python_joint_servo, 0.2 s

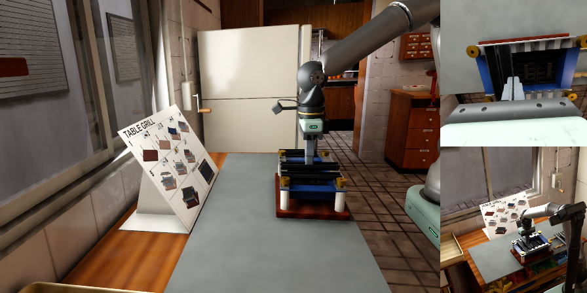R joints -7 11 6 110 -1 59 14, 465 95 137, -1 0 -100, 0 -100 0, 2. Torso joints 480. Base. Camera 568 865 410, 17 -94 -29, -98 -17 -5
arm.servo_j([-0.119, 0.192, 0.112, 1.928, -0.024, 1.029, 0.243])
arm.gripper.move(0.002)
torso.move(0.480)
base.move(0.000, 0.000, 0.000)

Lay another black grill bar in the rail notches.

arm.servo_j([-0.120, 0.202, 0.112, 1.939, -0.025, 1.007, 0.244])
arm.gripper.move(0.000)
